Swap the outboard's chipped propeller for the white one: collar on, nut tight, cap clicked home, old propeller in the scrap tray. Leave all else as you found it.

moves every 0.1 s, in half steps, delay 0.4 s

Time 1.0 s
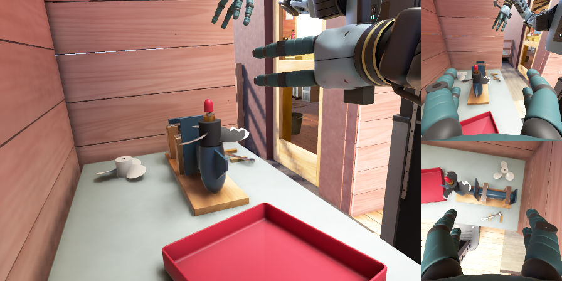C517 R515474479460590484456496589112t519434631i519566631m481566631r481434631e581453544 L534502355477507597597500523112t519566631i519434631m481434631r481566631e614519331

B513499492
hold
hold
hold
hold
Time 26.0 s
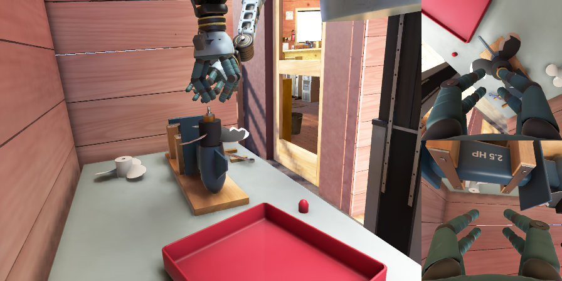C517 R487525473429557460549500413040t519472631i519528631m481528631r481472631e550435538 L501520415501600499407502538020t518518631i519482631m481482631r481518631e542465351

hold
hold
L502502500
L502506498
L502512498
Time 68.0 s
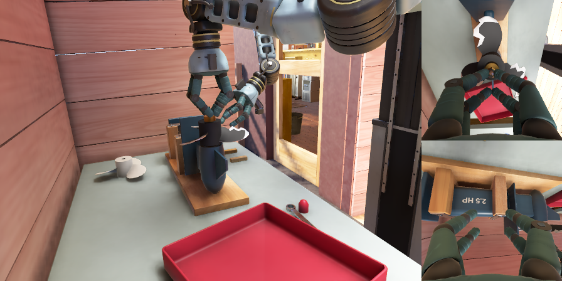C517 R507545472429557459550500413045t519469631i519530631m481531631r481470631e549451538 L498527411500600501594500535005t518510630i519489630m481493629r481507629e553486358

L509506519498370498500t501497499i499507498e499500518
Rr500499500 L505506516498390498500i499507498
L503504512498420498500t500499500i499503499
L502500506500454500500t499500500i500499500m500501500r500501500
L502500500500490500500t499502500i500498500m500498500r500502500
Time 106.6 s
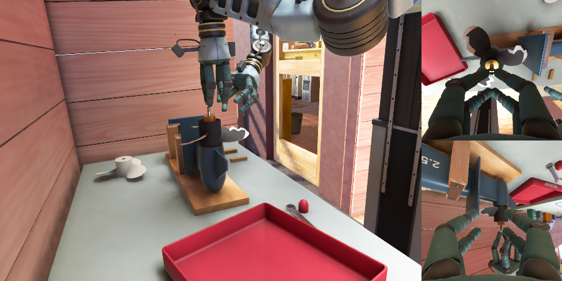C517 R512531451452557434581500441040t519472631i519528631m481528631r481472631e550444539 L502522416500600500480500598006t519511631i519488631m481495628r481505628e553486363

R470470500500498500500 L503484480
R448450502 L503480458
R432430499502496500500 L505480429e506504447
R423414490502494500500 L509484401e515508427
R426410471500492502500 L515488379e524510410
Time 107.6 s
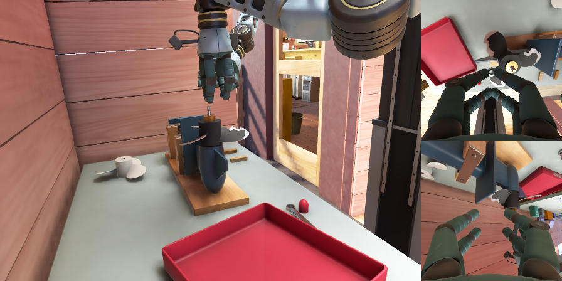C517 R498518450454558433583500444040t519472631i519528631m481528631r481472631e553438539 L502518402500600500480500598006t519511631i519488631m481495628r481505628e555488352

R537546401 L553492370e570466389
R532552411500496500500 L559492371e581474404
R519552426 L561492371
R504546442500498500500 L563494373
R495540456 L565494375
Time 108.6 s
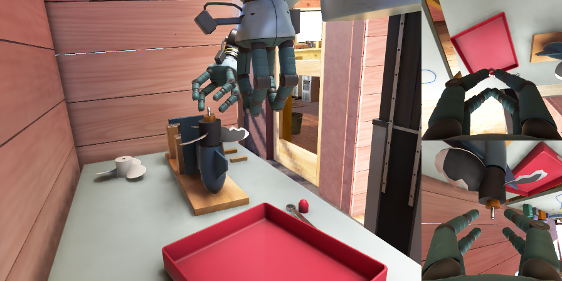C517 R497523418459557429586500450040t519472631i519528631m481528631r481472631e547480526 L519515352499600501480499598006t518511631i519489630m481495628r481505628e581477307

L533496452
L518498475
R500500502 L507498489
hold
hold
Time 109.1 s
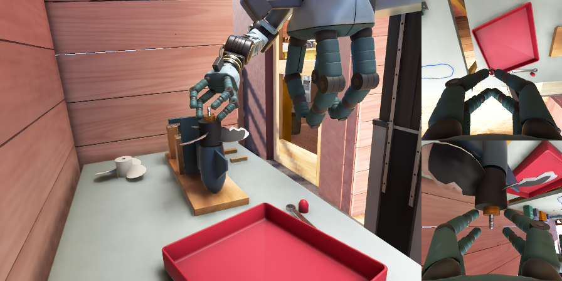C517 R496527414459557429587500450040t519472631i519528631m481528631r481472631e546484523 L532514328500600500480500598006t518511631i519489630m481495628r481505628e601467296

hold
hold
hold
R502500502 L500500504
R502500504
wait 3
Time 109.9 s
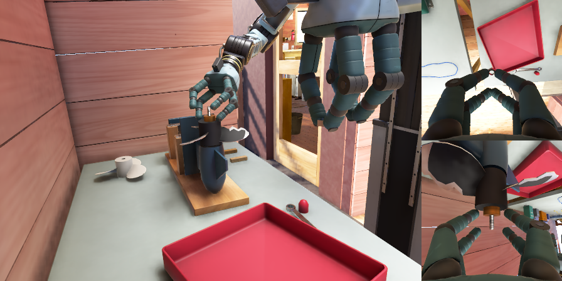C517 R496527414459557429587500450040t519472631i519528631m481528631r481472631e546484523 L534514325500600500480500598006t518511631i519489630m481495628r481505628e604465295

Rt500505500i500495500m500495500r500505500
Rt500512500i500488500m500488500r500512500
Rt500512500i500488500m500488500r500512500
Rt500501499i500498499m500498499r500502499
Rt500504498i500492497m500496498r500504498
Rt500508497i500486495m500492496r500508496
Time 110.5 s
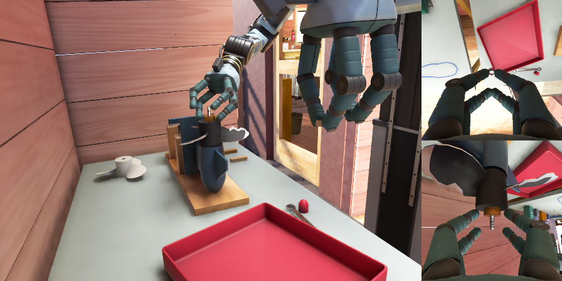C517 R496527414459557429587500450038t519473631i519527631m481527631r481473631e546484523 L534514325500600500480500598006t518511631i519489630m481495628r481505628e604465296

Rt500509497i500484495m500490496r500510496
hold
R502494502
R502488502
R502476502
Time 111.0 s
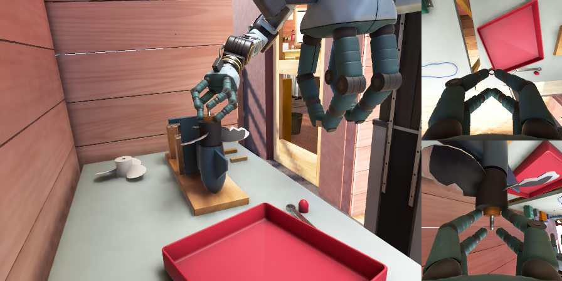C517 R496527414459558429587500450031t519477631i519524631m481514629r481486629e546484523 L534514325500600500480500598006t518511631i519489630m481495628r481505628e604465296

R502462502e496494504
R502452502t500509498i500486496m500497500r500503500e494490504
R502444502e490486507
R504442502t500508498i500489496m500499500r500501500 L502498502
R506442498i500488496
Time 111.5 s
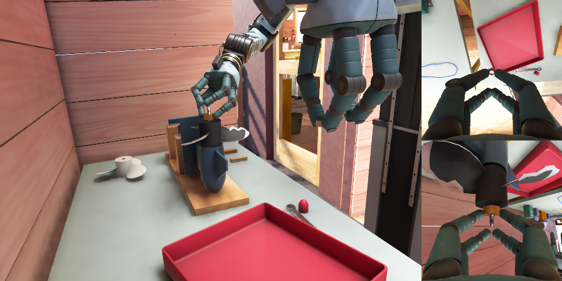C517 R496525414459557429587500450023t519480630i519519630m481509627r481491627e546484524 L534514325500600500480500598006t518511631i519489630m481495628r481505628e604465296

R517456487
R534476471500502500500
R559502456t500508498i500486496m500499500r500502500
R582528442i500486495m500498499r500502499
R602546440t500509497
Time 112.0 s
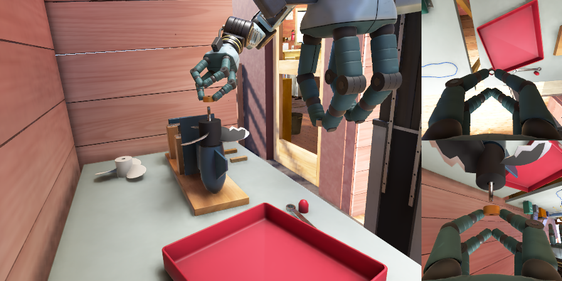C517 R496515414459558429587500450022t519481630i519520631m481507627r481492627e544481525 L534514325500600500480500598006t518511631i519489630m481495628r481505628e604465296

R617556447498502500500
R624562461
R624566473500502500500
R617578484500502500500
R606590492500502500500
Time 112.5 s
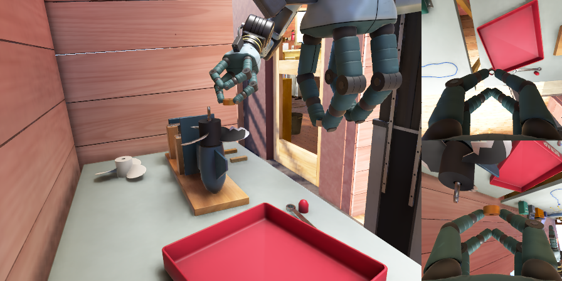C517 R510518404458558430586500449022t519481630i519519631m481507627r481493627e548491518 L534514325500600500480500598006t518511631i519489630m481495628r481505628e604465296

R587604506500502500500
R566616521500502500500
R541624537500502500500
R518626553500502500500
R497624564502502500500 Lt501484493i500530481
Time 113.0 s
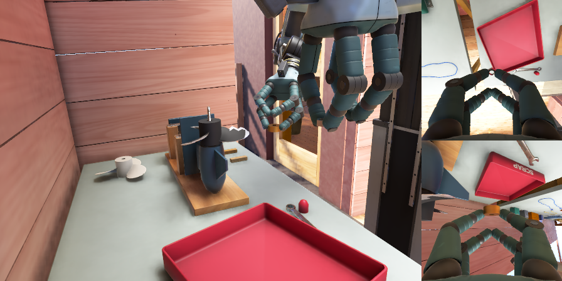C517 R532533399457557430585500447022t519481630i519519631m481507627r481493627e566500513 L534514325500600500480500598006t518511631i519489630m481495628r481505628e604465296

R479618574502502500500
R473610570
R474598556
R483584539500502498500
R492566523
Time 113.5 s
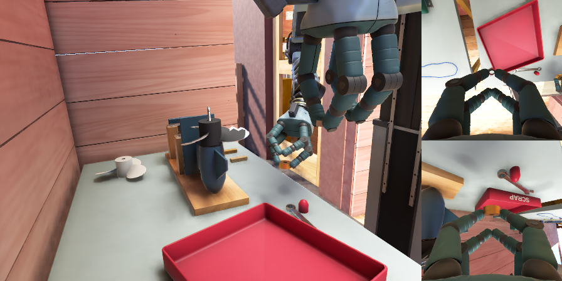C517 R538558407455557431584501446022t519481630i519519631m481507627r481493627e578499514 L534514325500600500480500598006t519512631i519489630m481495628r481505628e604465296

R499548512 Lt499482492i500528482
R500530506
R502516502
hold
R502504502502500500500
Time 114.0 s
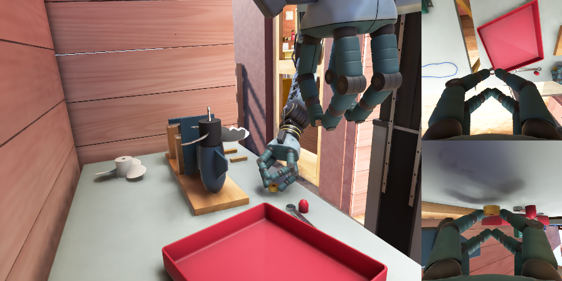C517 R533576416455557431584500445022t519481630i519519631m481507627r481493627e585501511 L534514325500600500480500598006t519512631i519490630m481495628r481505628e604465296

hold
hold
R500502502 Li500527483
hold
Rt500506498i500490497
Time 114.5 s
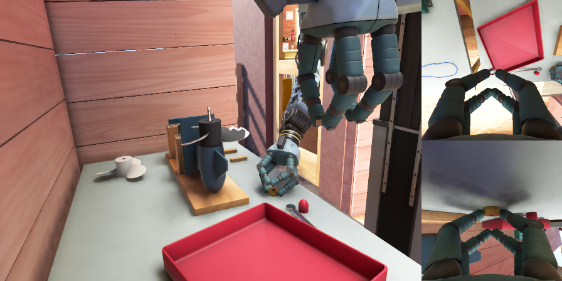C517 R533579416455557432584500445022t519481630i519519631m481507627r481493627e587502508 L534514325500600500480500598006t518512632i519490629m481495628r481505628e604465296

R500500502t500502499i500496499m500499500r500501500
R502494502t500499500i500501500m500501500r500499500
R502488504t500497500i500503500m500503500r500497500
R505478508t500495500i500505500m500505500r500495500
R507464516t500491501i500509500m500515503r500485503
R510448525t500495500i500506500m500516503r500484503
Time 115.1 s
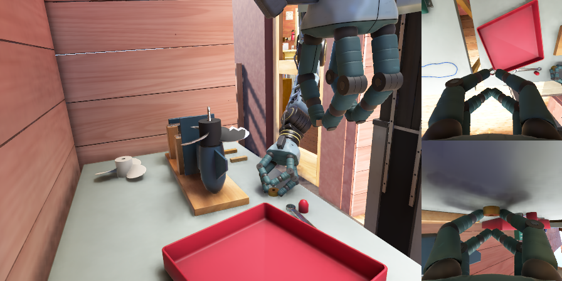C517 R533579416455558432584500445023t518480630i519520631m481507627r481493627e586502508 L534514325500600500480500598006t518512632i519490629m481495628r481505628e604465296

R503432540t500497500m500514503r500486503
R496426550
R493442541m500505501r500495501e464454557
R496466524t500500501m500503501e451468540 Lt501481491i500526484
Re437482523
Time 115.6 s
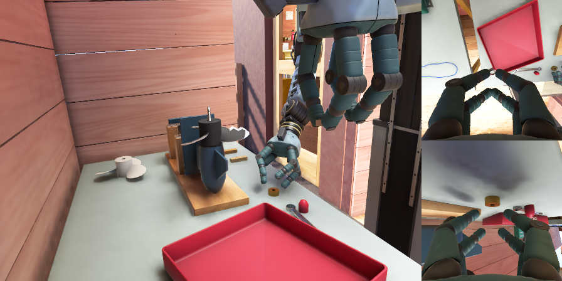C517 R534573419455558432584500445039t518472631i519528631m481521629r481479629e584499513 L534514325500600500480500598006t518512632i519490629m481495628r481505628e604465296

Re429488515
Re422488510
Re418488506
Re418486500
R495486516502500500500t500490499i500510500m500511500r500489500e422472510
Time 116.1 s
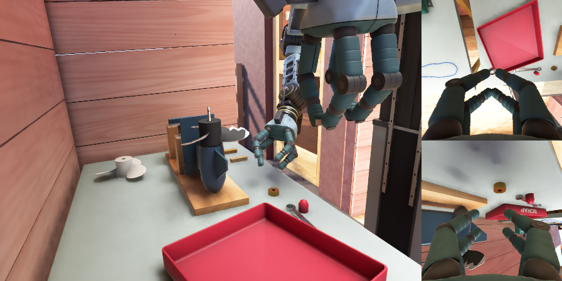C517 R533564425455558432584500445040t518472631i519528631m481528631r481473631e576491524 L534514325500600500480500598006t519512632i519490630m481495628r481505628e604465296

R483456547t500487499i500513500m500513500r500486500e436438533
R469428574504498498500t500489500
R460408589504498498500r500494500
R454400590504498498500
R450396584504498498500
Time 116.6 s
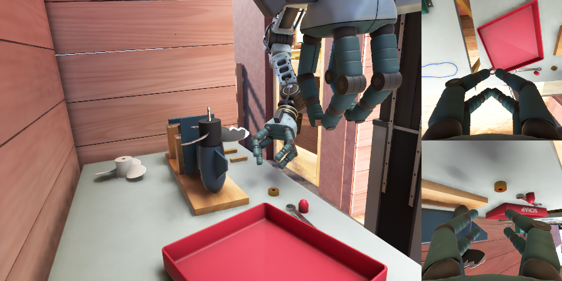C517 R533563426455558432583501445049t518467631i519532631m481532631r481468631e561488525 L534514325500600500480500598006t519512632i519490630m481495628r481505628e604465296

R439396569504498498500
R424398552506496498500
R408404529506496496500
R398410507506498496500
R398414481506498498500 Lt499481490i501526485
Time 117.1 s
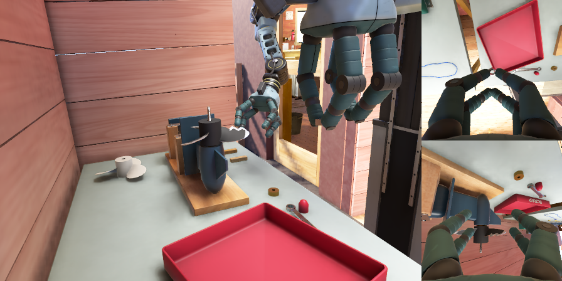C517 R524545443457561434584501446065t518459631i519541631m481540631r481460631e551464536 L534514325500600500480500598006t519512632i519490630m481495628r481505628e604465296

R412420454506498498500
R429430431506498498500
R457446407506498496500
R484464391506496494500
R508486385505494492500
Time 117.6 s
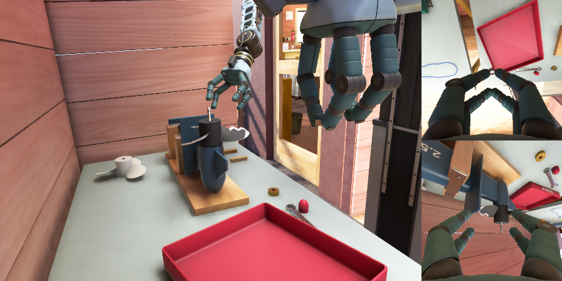C517 R505527447460566437585501447066t518459631i519541631m481541631r481460631e547442538 L534514325500600500480500598006t518512631i519490630m481495628r481505628e604465296

R518506388504492494500
R509526409
R499540432
R495548452
R492550467
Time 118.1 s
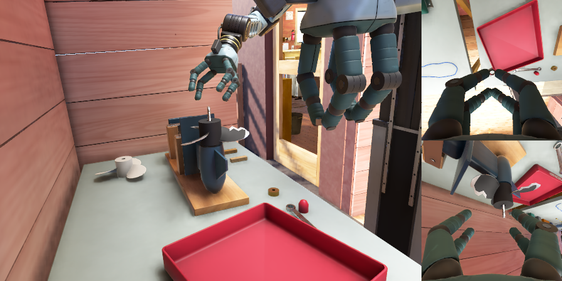C517 R498519428462570439585501448066t518459631i519541631m481541631r481460631e549470533 L534514325500600500480500598006t518512631i519489630m481495628r481505628e604465296

R492544476
R493534482500500500500
R493522486
R495514490
hold
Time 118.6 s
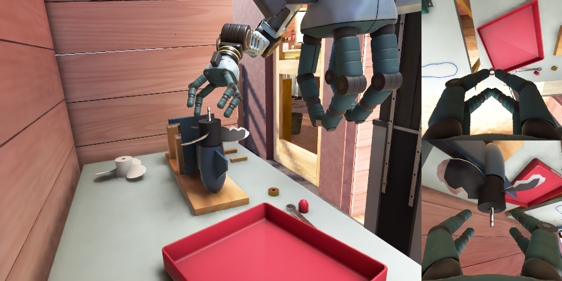C517 R497527416464571439586500449066t518459631i519541631m481541631r481460631e548489520 L534514325500600500480500598006t518512631i519489630m481495628r481505628e604465295

hold
hold
Rt500507500i500493500m500493500r500508500
Rt500512500i500488500m500488500r500512500
Rt500511500i500488500m500488500r500512500
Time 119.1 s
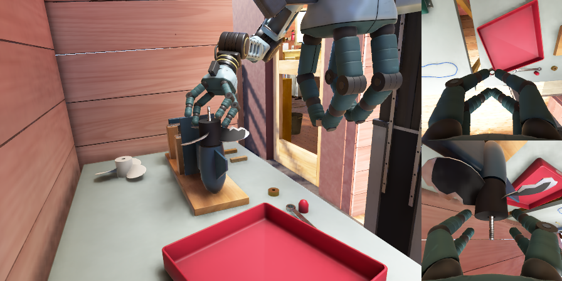C517 R495531413464571439586500449066t518459631i519541631m481541631r481460631e548492516 L534514325500600500480500598006t518512631i519489630m481495628r481505628e604465295

Rt500512500i500488500m500488500r500512500
Rt500499500i500501500m500488500r500512500
Rt500508498i500488498m500490498r500509498
Rt500521493i500468489m500475490r500524490
Rt500532487i500453477m500463478r500536479
Rt500533486i500451475m500467479r500533479
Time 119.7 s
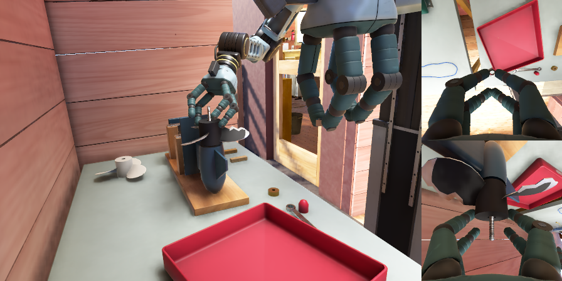C517 R495531413464571439586500449048t518468632i519533631m481529631r481472631e548492516 L534514325500600500480500598006t518512631i519489630m481495628r481505628e604465295

Rm500481488r500519488
Ri500451474
hold
Rt500531488
hold
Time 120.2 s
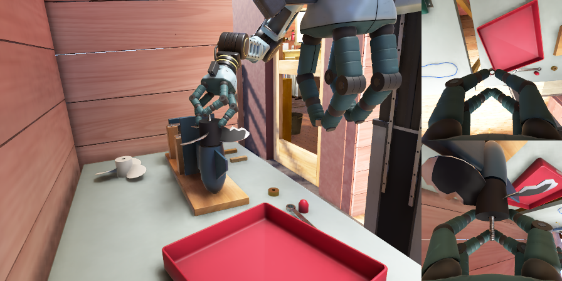C517 R495531413464571439586500449045t518471630i519532631m481505624r481495624e548492516 L534514325500600500480500598006t518512631i519489630m481495628r481505628e604465295

hold
R504496502
R504490502
R504478502
R504462502
R504442502
R504426502
R502416502
R502408502
R502406502
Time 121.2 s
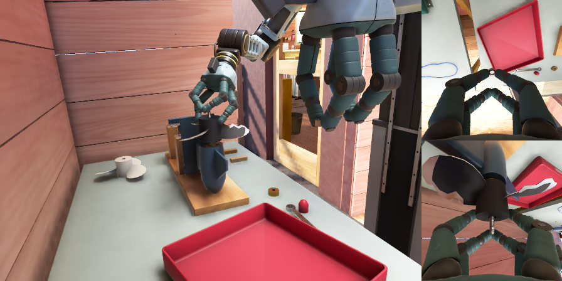C517 R495528413464571439586500449045t519471630i519532631m481505624r481495624e547492517 L534514325500600500480500598006t518512631i519489630m481495628r481505628e604465295

R502406502
R502410498e469494482
R503418490e466500472
R504440468500498500500
R506468441
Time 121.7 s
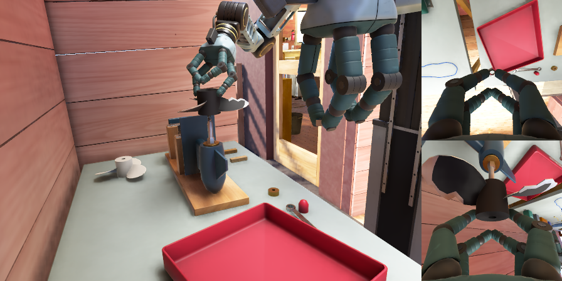C517 R496512413464571439586500449045t519471630i519532631m481505624r481495624e542488517 L534514325500600500480500598006t518512631i519489630m481495628r481505628e604465295

R508500413500496500500
R510524391500496500500
R513542379500494500500
R519552374
R523558376500494502500
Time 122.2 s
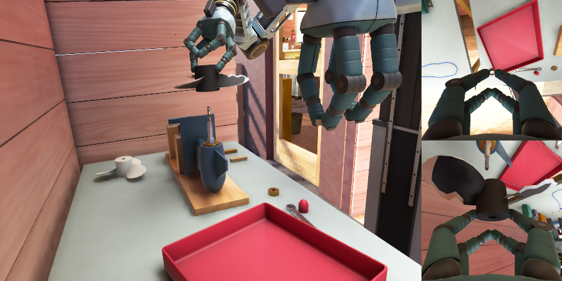C517 R496500407465571439586500450045t519471630i519532631m481505624r481495624e535489511 L534514325500600500480500598006t518512631i519489630m481495628r481505628e604465295

R527564380500494502500e508532395
R532570383500494502500
R534576389498494500500
R539582395498494500500
R541588403498492500500
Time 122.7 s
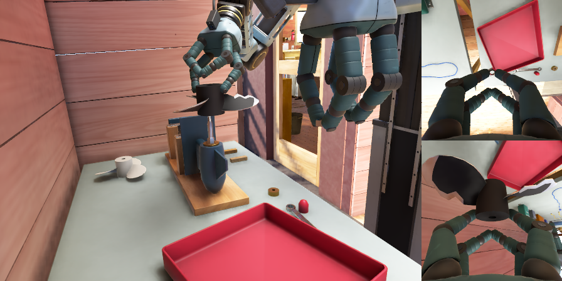C517 R498509383467571438588500453045t519471630i519532631m481505624r481495624e531497489 L534514325500600500480500598006t518512631i519489630m481495628r481505628e604465295

R548592408
R552598416500492500500
R555600426 Lt501481491i499526485
R556600436500494500500
R551586450500494500500
